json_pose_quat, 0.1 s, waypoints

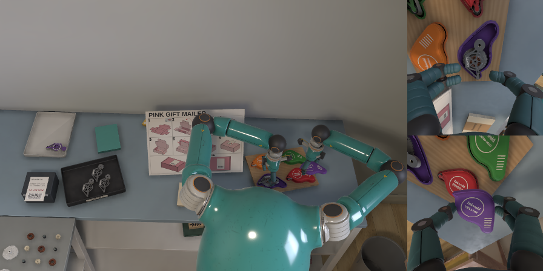R 459 -182 83, 2 -3 -100, 89 -46 3, 66, tips 0 -42 145, 12 39 146, -12 44 147. L 382 -16 60, 0 0 -100, -93 -36 0, 46, tips 0 32 130, 12 -31 130, -12 -31 131. Base. Camera -694 84 1652, 61 11 -79, 22 -98 3
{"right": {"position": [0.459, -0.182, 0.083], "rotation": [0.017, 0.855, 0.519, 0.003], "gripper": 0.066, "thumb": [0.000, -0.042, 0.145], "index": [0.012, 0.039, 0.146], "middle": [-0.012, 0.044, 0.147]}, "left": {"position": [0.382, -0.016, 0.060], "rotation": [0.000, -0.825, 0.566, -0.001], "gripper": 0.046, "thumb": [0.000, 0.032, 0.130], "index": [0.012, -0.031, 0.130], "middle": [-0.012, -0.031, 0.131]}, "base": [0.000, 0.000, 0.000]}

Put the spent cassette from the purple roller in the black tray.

{"right": {"position": [0.459, -0.181, 0.082], "rotation": [0.018, 0.855, 0.519, 0.002], "gripper": 0.050, "thumb": [0.000, -0.029, 0.144], "index": [0.012, 0.027, 0.145], "middle": [-0.012, 0.035, 0.146]}, "left": {"position": [0.384, -0.019, 0.038], "gripper": 0.045, "index": [0.012, -0.031, 0.131]}}
